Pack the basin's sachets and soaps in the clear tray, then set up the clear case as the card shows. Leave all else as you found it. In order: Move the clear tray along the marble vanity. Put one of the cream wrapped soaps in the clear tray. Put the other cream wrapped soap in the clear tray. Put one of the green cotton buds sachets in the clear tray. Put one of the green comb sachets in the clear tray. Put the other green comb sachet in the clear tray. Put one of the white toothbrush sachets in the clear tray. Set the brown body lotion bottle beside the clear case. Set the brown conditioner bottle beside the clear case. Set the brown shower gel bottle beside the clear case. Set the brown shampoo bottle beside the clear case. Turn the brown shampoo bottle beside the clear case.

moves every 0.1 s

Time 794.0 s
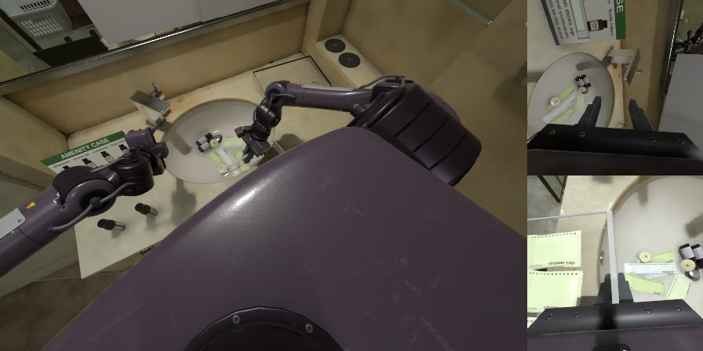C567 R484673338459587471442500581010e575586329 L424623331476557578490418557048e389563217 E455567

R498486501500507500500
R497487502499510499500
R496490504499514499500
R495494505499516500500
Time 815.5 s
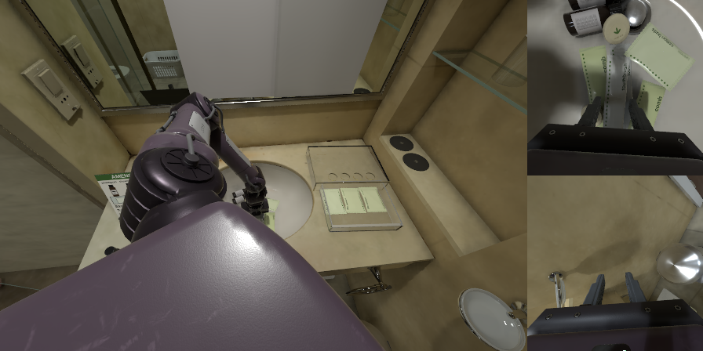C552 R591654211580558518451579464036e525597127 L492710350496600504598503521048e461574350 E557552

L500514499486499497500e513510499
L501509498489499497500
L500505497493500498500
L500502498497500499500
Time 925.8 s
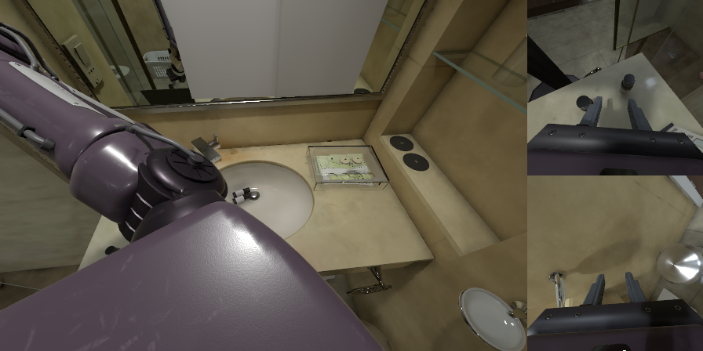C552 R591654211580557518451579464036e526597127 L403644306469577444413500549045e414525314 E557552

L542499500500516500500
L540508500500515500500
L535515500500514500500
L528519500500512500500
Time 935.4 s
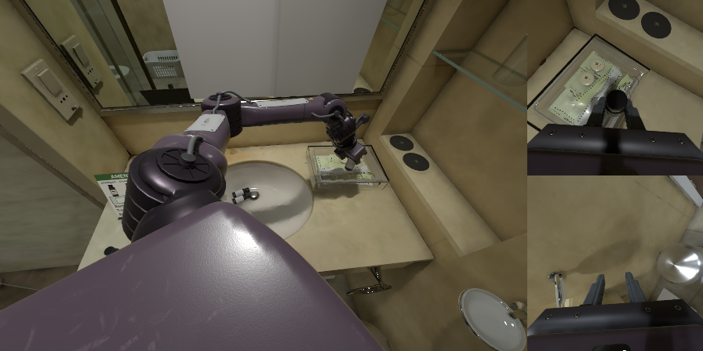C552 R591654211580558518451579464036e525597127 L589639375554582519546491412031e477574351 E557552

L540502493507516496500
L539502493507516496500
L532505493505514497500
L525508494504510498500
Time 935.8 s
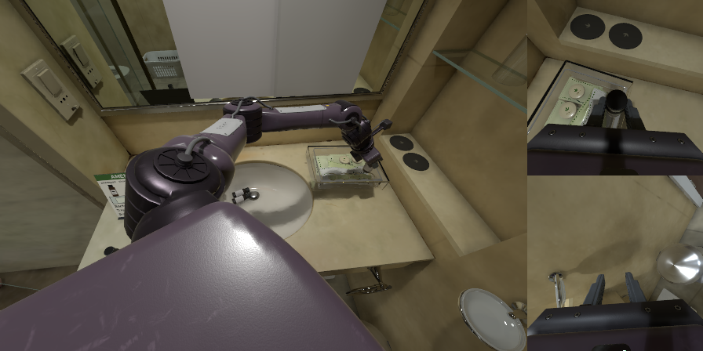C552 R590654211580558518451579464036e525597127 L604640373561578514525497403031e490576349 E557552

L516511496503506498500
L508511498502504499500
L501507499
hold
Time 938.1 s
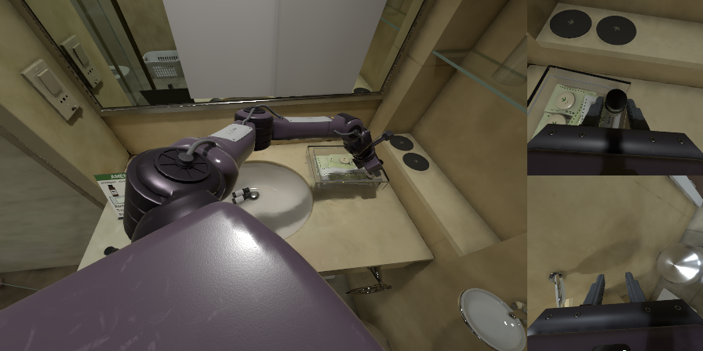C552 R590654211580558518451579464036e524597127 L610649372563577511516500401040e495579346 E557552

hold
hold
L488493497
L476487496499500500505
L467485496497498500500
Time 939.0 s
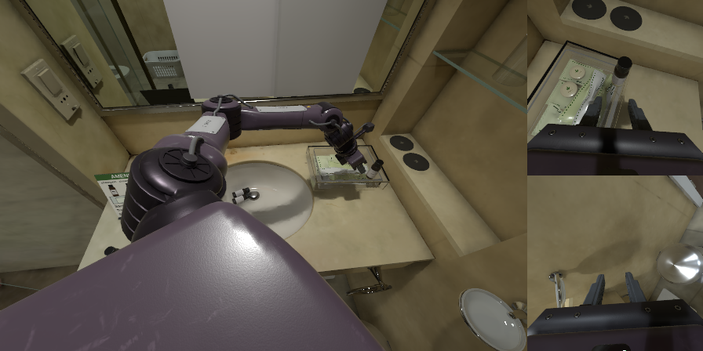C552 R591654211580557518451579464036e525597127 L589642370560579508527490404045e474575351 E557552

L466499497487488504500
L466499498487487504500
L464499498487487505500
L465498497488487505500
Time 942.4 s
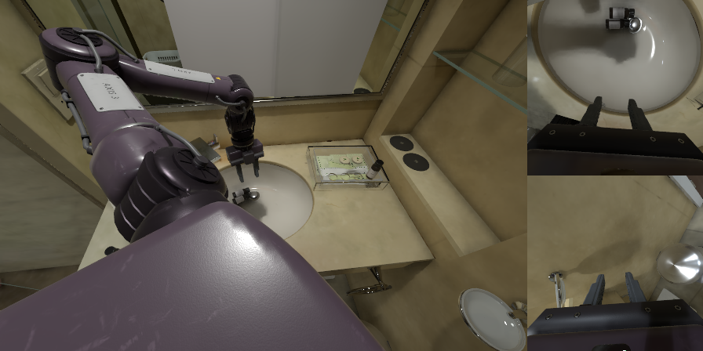C552 R591654211580558518451579464036e525597127 L489639354509597476591502541045e427538336 E557552

L486499494499493505500
L472498488497486509500
L467498485497485510500
L467498485497485510500
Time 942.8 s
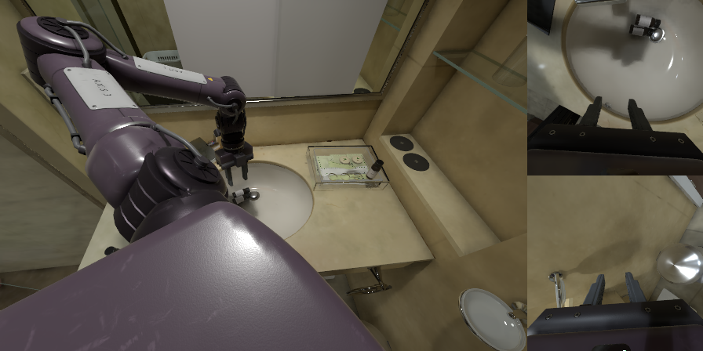C552 R591654211580557518451579464036e525597127 L478639349501596474580515558045e425534333 E557552

L467497485497485510500
L468497485498485510500
L468498485498485511500
L468498484498485511500e494492490
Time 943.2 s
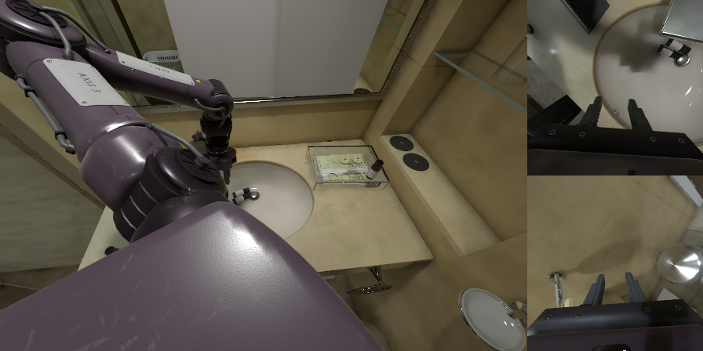C552 R591654211580558518451579464036e525597127 L463638343492595469561529574045e422528328 E557552

L469498483499485511500
L469497483499485511500
L469497483499486511500
L470497483500486511500
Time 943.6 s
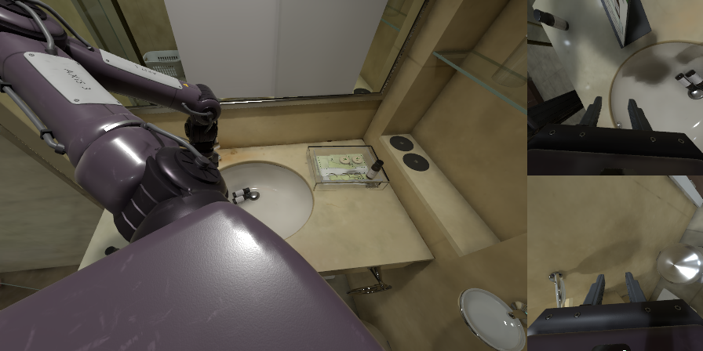C552 R591654211580557518451579464036e526597127 L450637336484593465537538585045e420524323 E557552

L470498482501486512500
L470498482501486512500
L470497482501486512500
L470497482501486512500e496494490
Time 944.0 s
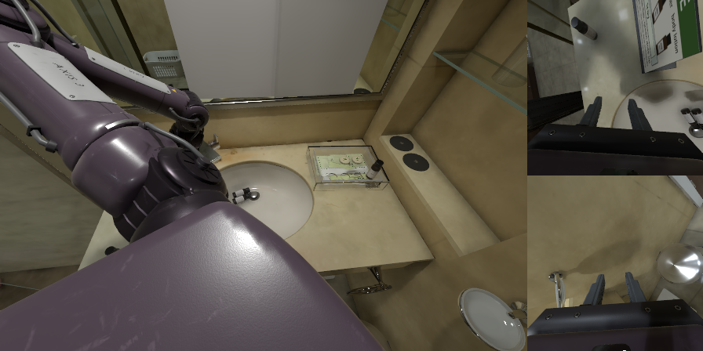C552 R591654211580557518451579464036e525597127 L436637328475589462510541591045e420520319 E557552

L470497481502486512500
L470498481502486512500
L471499481502487512500
L472501482503487513500
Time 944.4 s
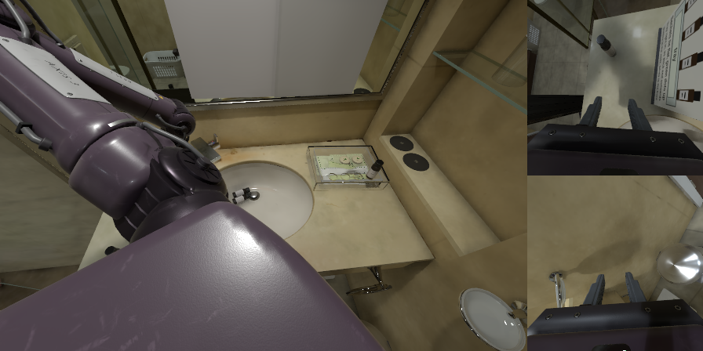C552 R591654211580557518451579464036e526597127 L423636320467585459483537591045e419517316 E557552

L473505482503487513500
L473508482503487513500
L474510482504488513500
L475513483505488513500e499509506
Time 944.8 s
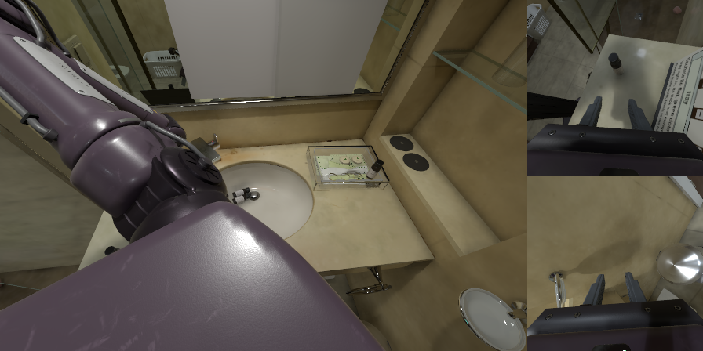C552 R591654211580557518451579464036e526597127 L411640312459580457459526587045e420518317 E557552

L476516484505488513500e498514509
L478518485505488513500
L479519486505489513500
L481518487505490512500
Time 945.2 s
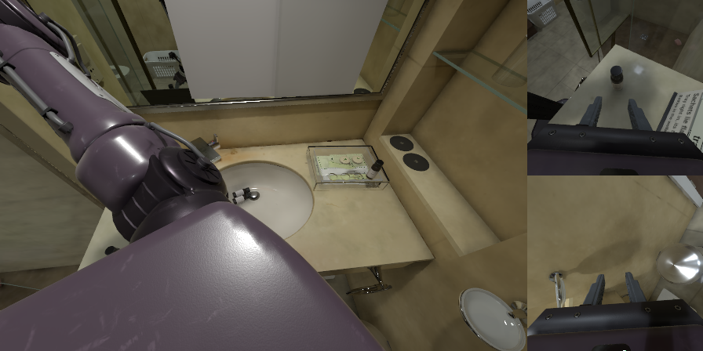C552 R591654211580557518451579464036e526597127 L402648307453575455442512580045e420525323 E557552

L485515489505491510500
L488512492504494508500
L494506495502497504500
L499501498
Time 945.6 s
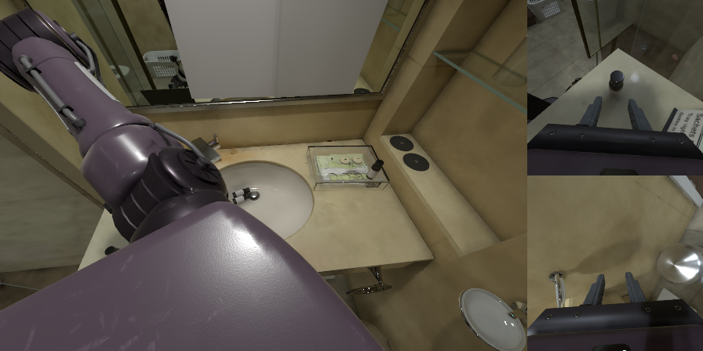C552 R591654211580557518451579464036e526597127 L396653303448572453433500574045e421531328 E557552

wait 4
L501500500
hold
hold
hold
L496504495
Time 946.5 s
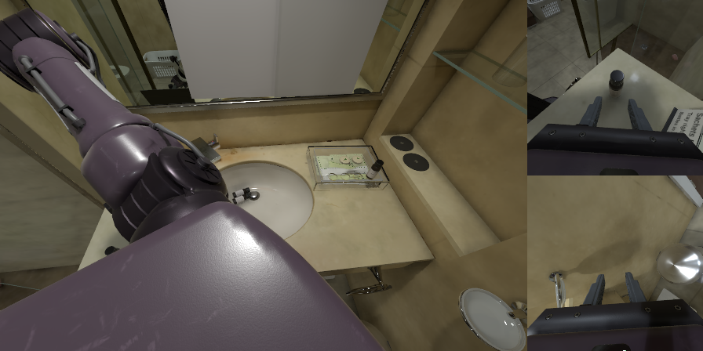C552 R591654211580557518451579464036e526597127 L396654304449572454433500574045e421531328 E557552

L491508491
L487511488
L486513486
L486513487
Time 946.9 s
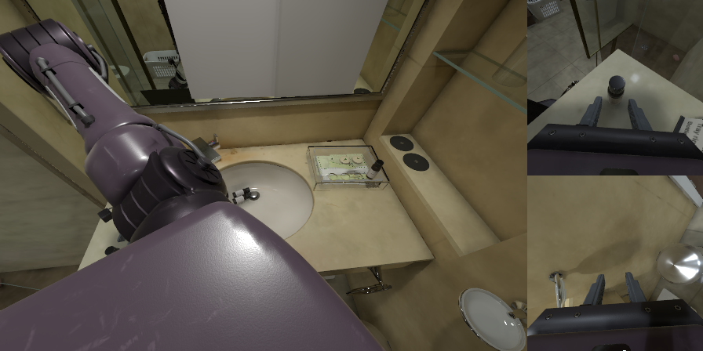C552 R591654211580557518451579464036e526597127 L391659299448572453433500574045e423534330 E557552

L487512488
L490510490
L493507492e506508508
L496503495e505505506
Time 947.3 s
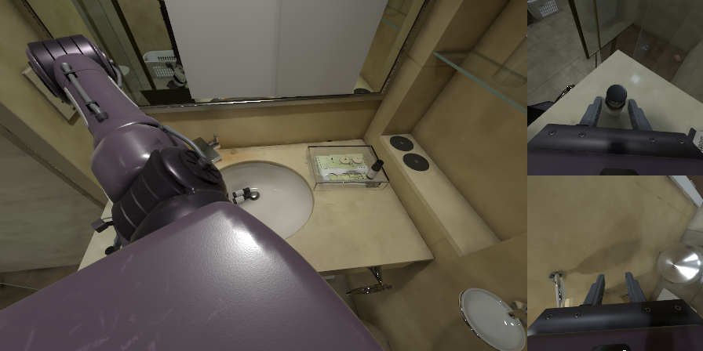C552 R591654211580557518451579464036e526597127 L386664295448572454433500574045e425539334 E557552

hold
hold
L501499500500500500479
hold
hold
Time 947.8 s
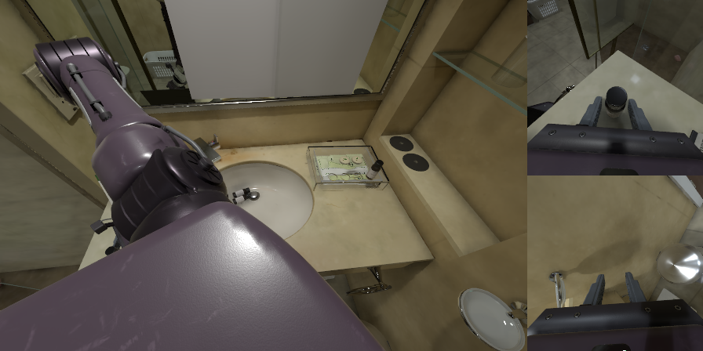C552 R591654211580557518451579464036e526597127 L386664294449572453433500574044e425540335 E557552

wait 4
L500500499500500500492
hold
hold
L502492500
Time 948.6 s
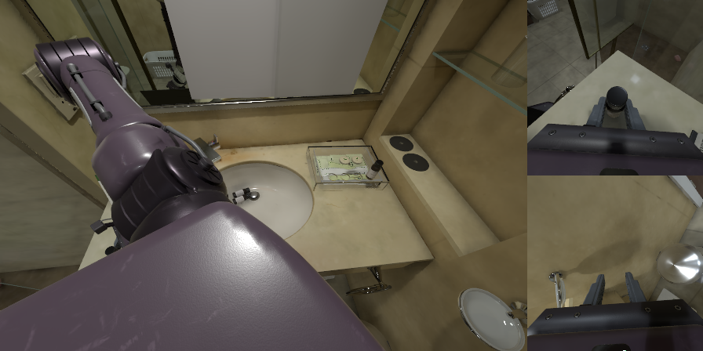C552 R591654211580557518451579464036e526597127 L386664294448572453433500574032e425540335 E557552

L504484501500502499500
L508480503499505497500
L514480507498508495500
L520483512497511493500
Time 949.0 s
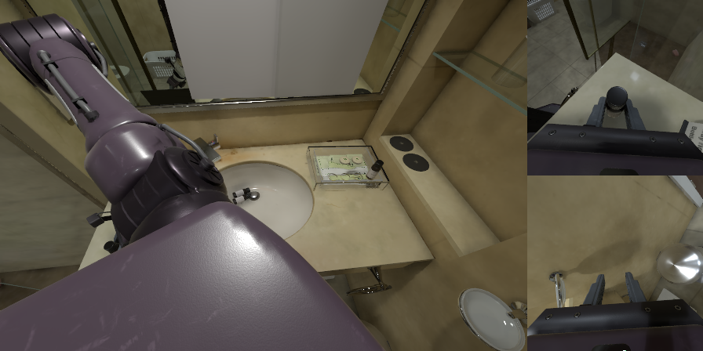C552 R591654211580557518451579464036e526597127 L390657297449574456439505579032e423531330 E557552

L523485514496513491500
L525487516496514491500
L526488516497515491500
L526488515497515490500
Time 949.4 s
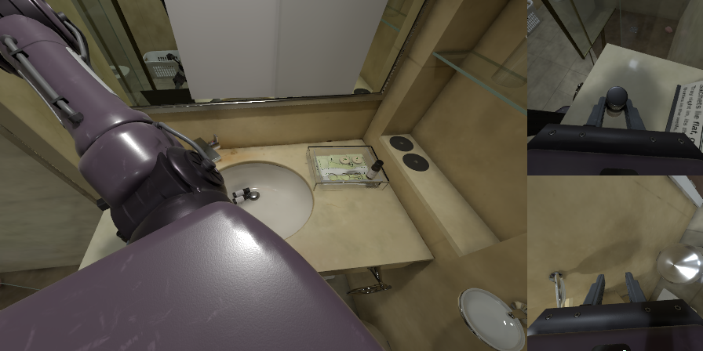C552 R591654211580557518451579464036e526597127 L400651304451579463459516590032e423523325 E557552

L526488515496515490500
L527488515496515490500e499489489
L527488515496515490500e498489488
L527488515496515490500e499490490
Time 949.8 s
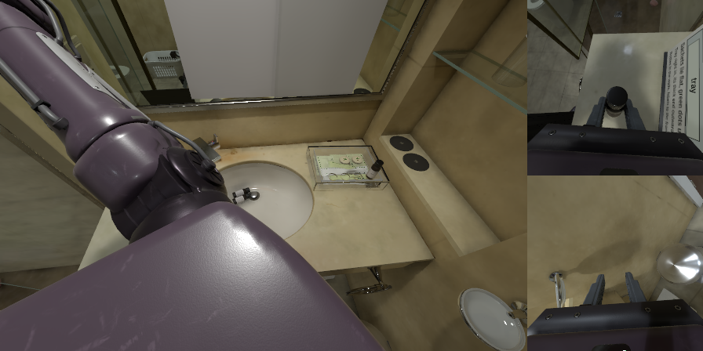C552 R591654211580557518451579464036e526597127 L412645311456584469485527595032e423516320 E557552

L527489515497515490500
L527490515497515490500
L528491515496515490500
L529493515496515490500
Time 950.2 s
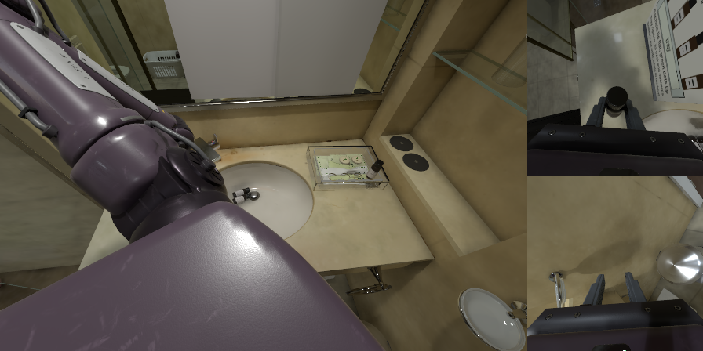C552 R591654211580557518451579464036e526597127 L424641318462589474512532594032e423513317 E557552

L529495515496514490500
L529497515496514490500
L530498515497515490500
L530498515497515490500e498508504
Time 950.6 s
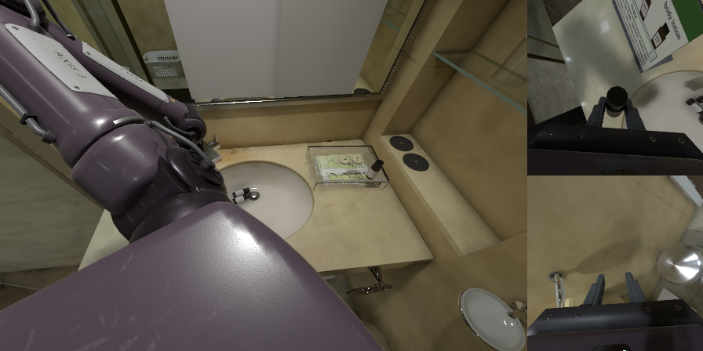C552 R591654211580557518451579464036e525597127 L437639326471593476538534586032e423514318 E557552

L531498514496515490500
L530498514496515490500
L530498514497515490500
L531498514497515490500
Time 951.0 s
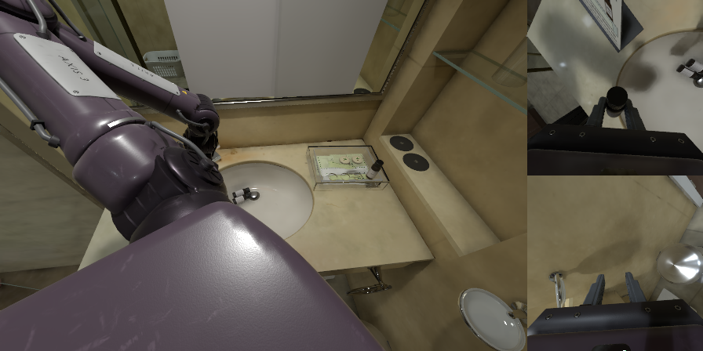C552 R591654211580557518451579464036e525597127 L451638332480595477562531572032e423518322 E557552

L531498513496515490500
L530498512496515490500
L531498512497515490500
L531499512497515490500
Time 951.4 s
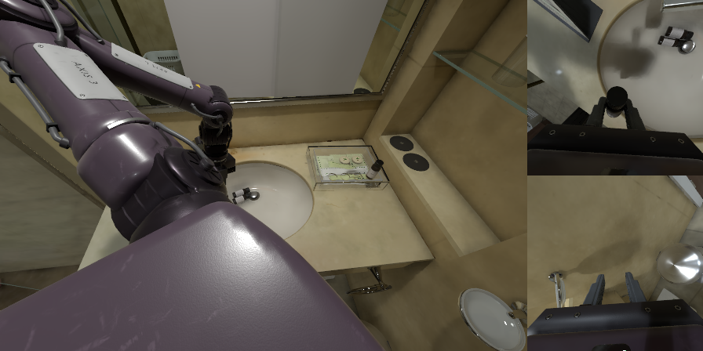C552 R591654211580557518451579464036e525597127 L465638338489596475581524553032e424522327 E557552

L531499511496515490500
L531498511496515490500
L531498510497514490500
L531498510497514490500
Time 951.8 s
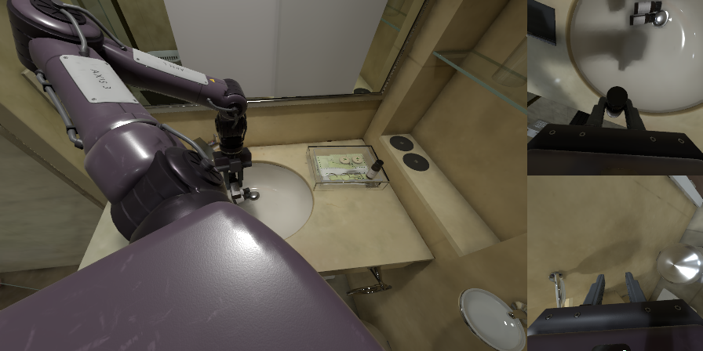C552 R591654211580558518451579463036e525597127 L479638344497596471594512532032e427529333 E557552

L530498509497515490500
L530498509498515490500
L528498509500514491500
L517499504501509495500
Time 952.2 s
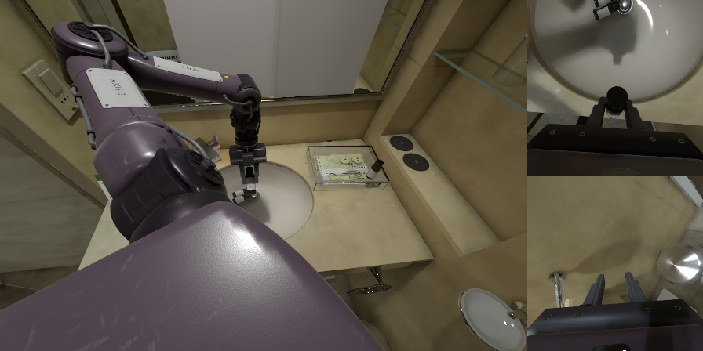C552 R591654211580558518451579463036e525597127 L492637349504595468600499509032e431538339 E557552

L505499500
hold
hold
hold
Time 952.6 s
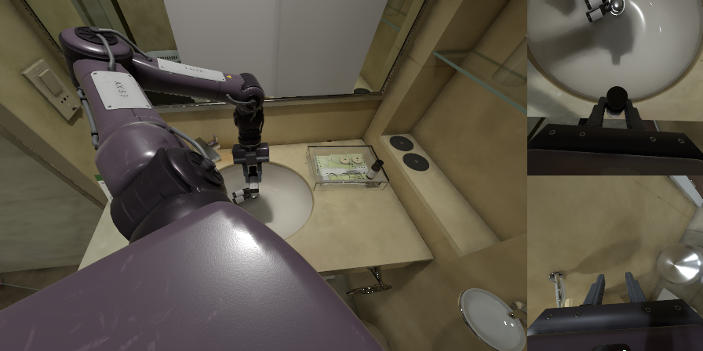C552 R591654211580557518451579464036e525597127 L493637349505595468600497507032e431539339 E557552

hold
hold
L499499498
hold
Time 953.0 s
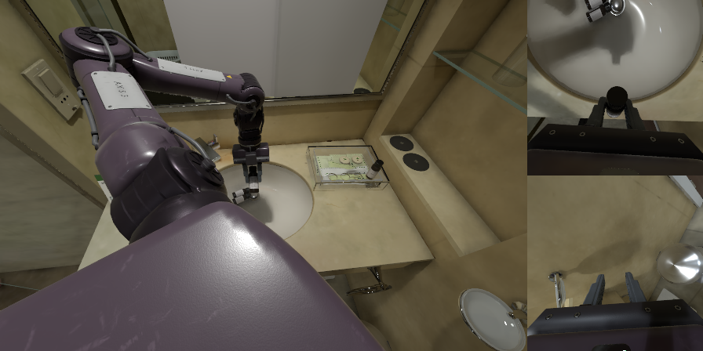C552 R591654211580558518451579463036e525597127 L493637349505595468600497507032e431539339 E557552

hold
hold
L512499504502507496500
L525499508505513492500
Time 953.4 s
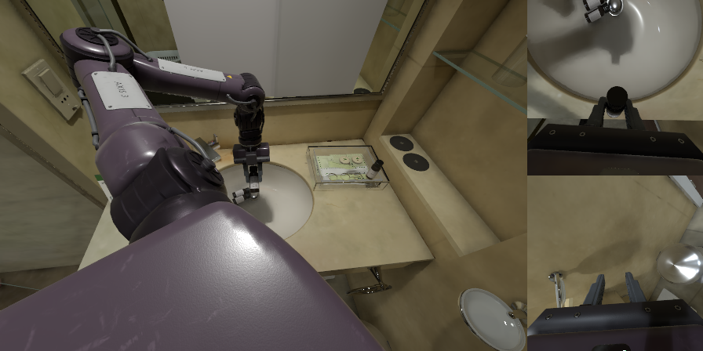C552 R591654211580557518451579464036e525597127 L495637350506595469600495502032e432540340 E557552

L529499509506515491500
L529499509506515491500
L529499508507515491500
L529499508507515491500
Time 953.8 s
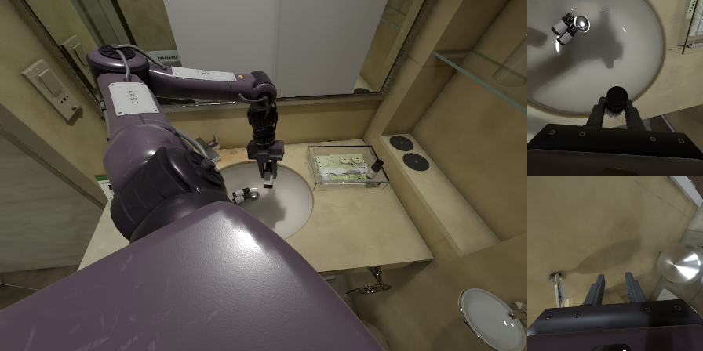C552 R591654211580558518451579463036e525597127 L506637354511596475597484481032e435547343 E557552

L529499508506515491500
L529499508506515491500
L530499507506515491500
L530500507506515491500
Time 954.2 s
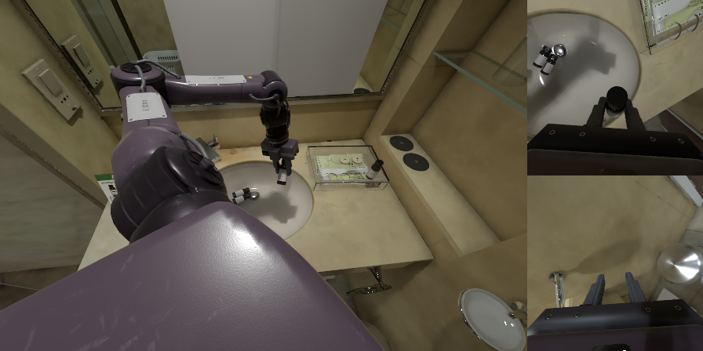C552 R591654211580558518451579463036e525597127 L521637358520596481585473454032e440555346 E557552

L530499507507515491500
L530499506507514491500
L529499505506514491500
L529499505506515491500e514512504
